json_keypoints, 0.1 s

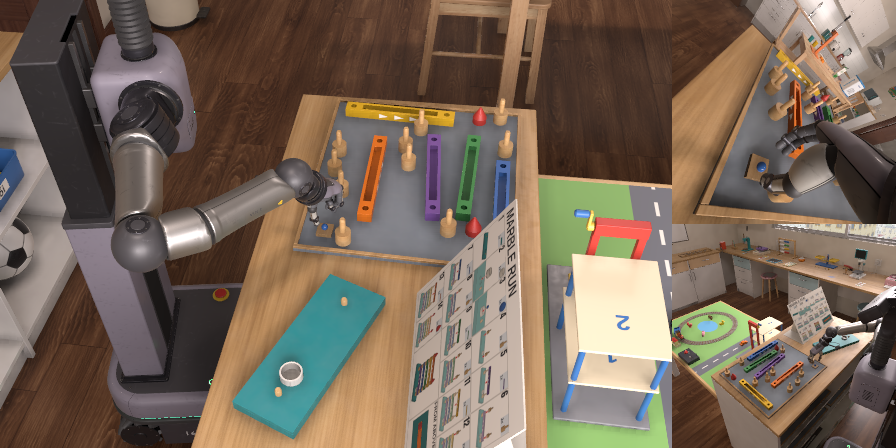R 388 -182 879, -1 0 -100, 60 80 0, 36, tips 13 16 105, 20 64 105, 5 64 105, -9 34 55. Base. Camera 422 -1283 1961, -1 70 -71, 100 -3 -3
{"arm": {"points": [388.8, -182.8, 999.0, 371.3, -204.7, 879.1, 404.5, -160.0, 879.0], "thumb": [12.6, 15.5, 104.7], "index": [19.6, 63.6, 105.4], "middle": [5.2, 64.1, 105.2], "ring": [-8.6, 34.2, 55.1]}, "base": [0.0, 0.0, 0.000]}

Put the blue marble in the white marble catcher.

{"arm": {"points": [387.8, -182.2, 974.5, 374.3, -201.2, 854.5, 402.0, -163.8, 854.5], "thumb": [13.1, 22.2, 103.7], "index": [19.6, 58.1, 104.9], "middle": [5.2, 58.5, 104.7], "ring": [-8.6, 33.3, 55.5]}, "base": [-0.2, 0.2, 0.000]}
